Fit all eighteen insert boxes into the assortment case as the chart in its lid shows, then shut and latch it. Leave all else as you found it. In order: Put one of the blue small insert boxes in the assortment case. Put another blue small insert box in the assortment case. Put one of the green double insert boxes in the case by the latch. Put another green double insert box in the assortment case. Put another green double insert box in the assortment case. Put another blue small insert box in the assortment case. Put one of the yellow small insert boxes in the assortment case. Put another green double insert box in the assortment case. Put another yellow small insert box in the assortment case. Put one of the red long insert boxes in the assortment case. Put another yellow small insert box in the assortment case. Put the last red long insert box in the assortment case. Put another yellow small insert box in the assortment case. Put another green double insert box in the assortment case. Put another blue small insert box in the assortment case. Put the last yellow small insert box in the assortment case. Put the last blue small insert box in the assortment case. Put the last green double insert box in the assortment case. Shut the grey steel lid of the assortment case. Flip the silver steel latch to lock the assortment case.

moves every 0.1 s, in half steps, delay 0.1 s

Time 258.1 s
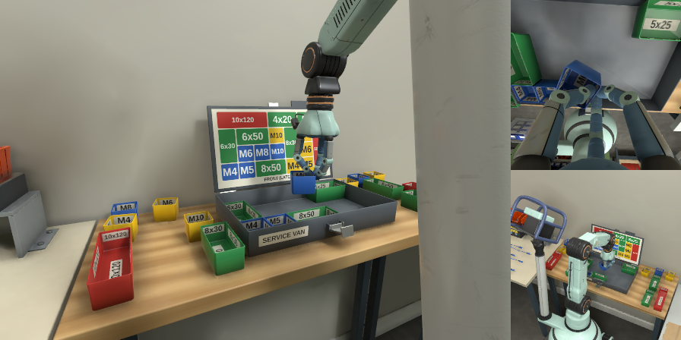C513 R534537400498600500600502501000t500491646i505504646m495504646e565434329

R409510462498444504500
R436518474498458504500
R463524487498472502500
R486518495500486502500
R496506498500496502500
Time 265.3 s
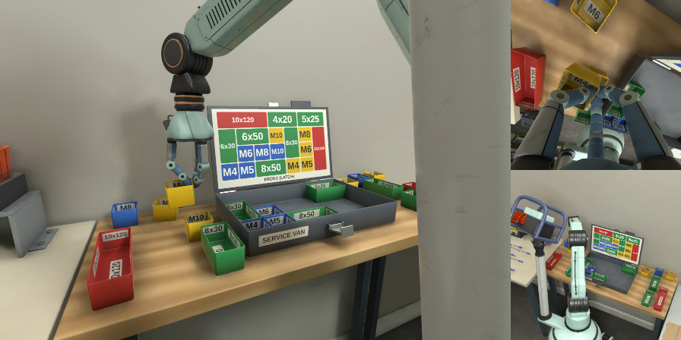C513 R471538387498600499595502531000t500491646i505504646m495504645e541443345

R617498514500496498500
R615500514500496500500
R617500514498496500500
R617498514498496500500
R615498516500496500500
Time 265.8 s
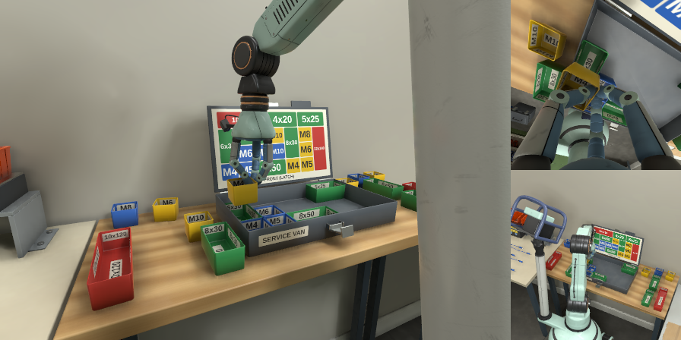C513 R504538391497600499594503534000t500491646i505504646m495504645e559436336

R617500516500496498500
R617500516500496498500
R615498516500496500500
R615500514500496500500
R607504514500496498500
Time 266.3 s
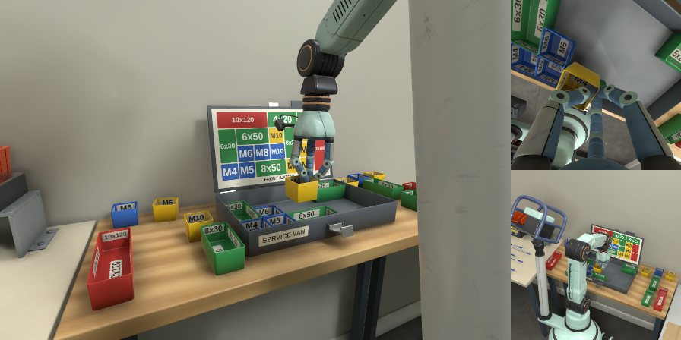C513 R536537395496600499592505538000t500491646i505504646m495504645e567433325

R595510513
R565518509500498498500
R537522507
R514514505
R504504502
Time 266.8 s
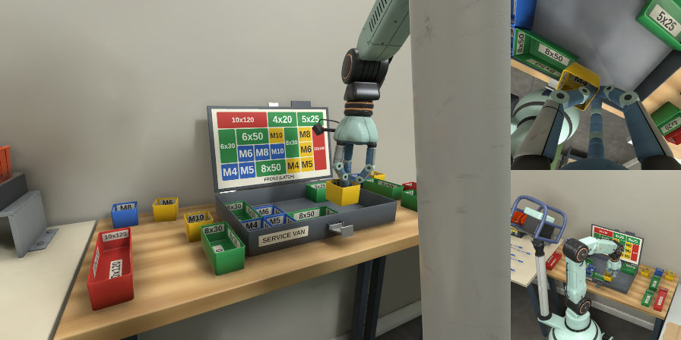C513 R558541397496600498592505540000t500491646i505504646m495504645e565433325

hold
hold
R500502504496500502500
R502506504494500504500
R502518502494500502500
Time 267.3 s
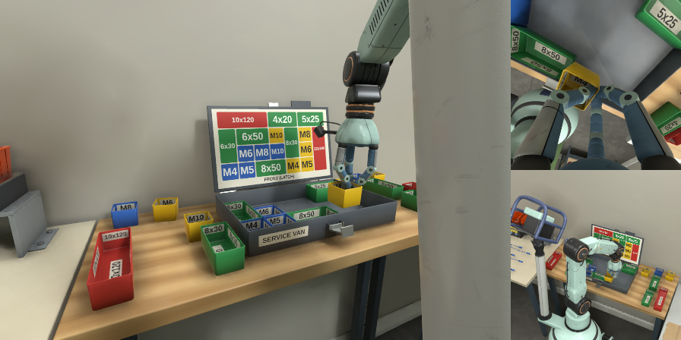C513 R558542398496600497592505540000t500491646i505504646m495504645e565433326

R500528500
R498532498
R498532496
R500532496
R500534494
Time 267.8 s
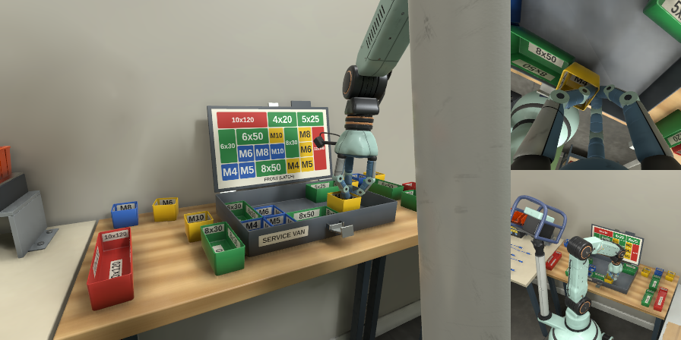C513 R558549397495600495591507540000t500491646i505504646m495504645e565434332

R500528496
R500518498
R500510498
hold
hold
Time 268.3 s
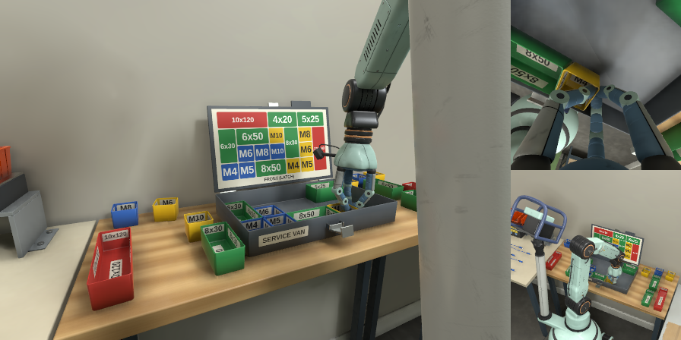C513 R558555397495600495591507540000t500491646i505504646m495504645e565435336

hold
Rt500511495i487492492m513492492
Rt500501500i499500500m501500500
Rt500498500i502501500m498501500
Rt500496499i503502499m497502499
Rt500495499i505502499m495502499
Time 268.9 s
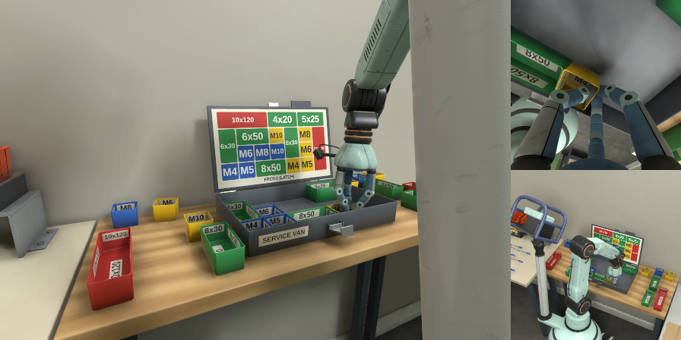C513 R558555397495600495591507540003t500489647i507506647m493506646e565435335

Rt500495499i505502500m495502500
Rt500498500i505501501
Rt500500501i503501501m497501501
R502490502m498500501
R506470504
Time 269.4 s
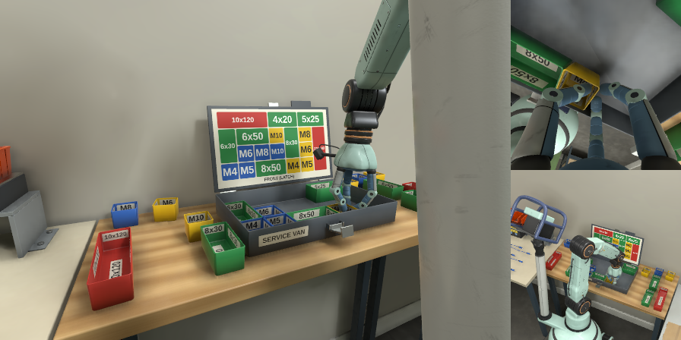C513 R558555397495600495591507540014t500484646i513508646m488508646e565435335

R510460505
R514460505502500500500
R529470510
R553480518502500498500
R578490527
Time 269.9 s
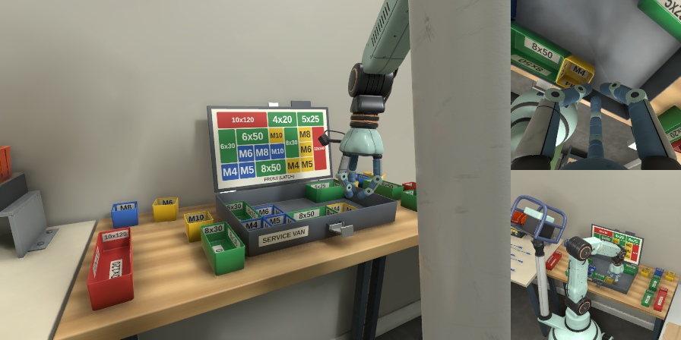C513 R562546398494600496591507540015t500485647i513508646m486508647e565434330

R596496531502500496500
R605500535
R607502537502500496500
R607502537504500496500
R605502535504500496500
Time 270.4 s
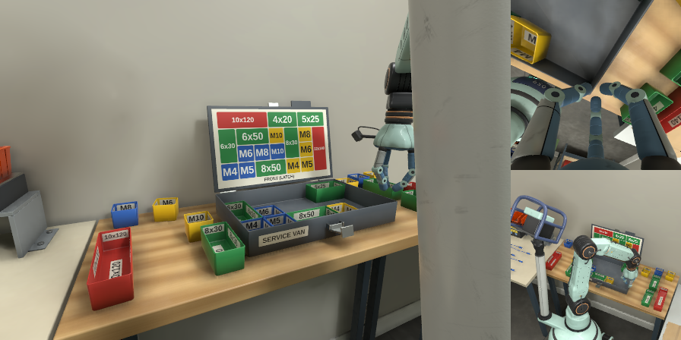C513 R588545407497600497592504540015t500485647i513508646m486508647e568436339

R596506531504498496500
R578516527
R555524518502500496500
R531528510
R514522505
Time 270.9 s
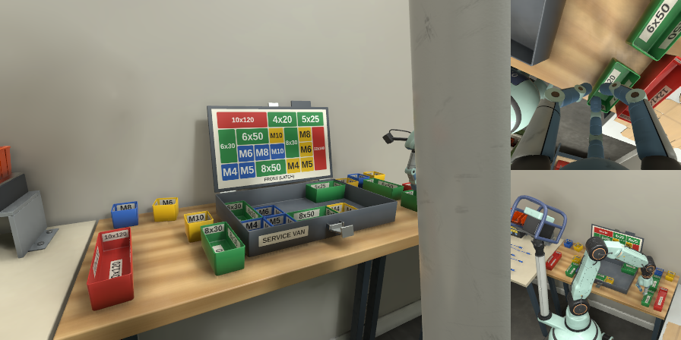C513 R612548414499600499591501541015t500485647i513508646m486508647e576440351

hold
R500502500
hold
hold
R500518500t500505500i496497500m504498500
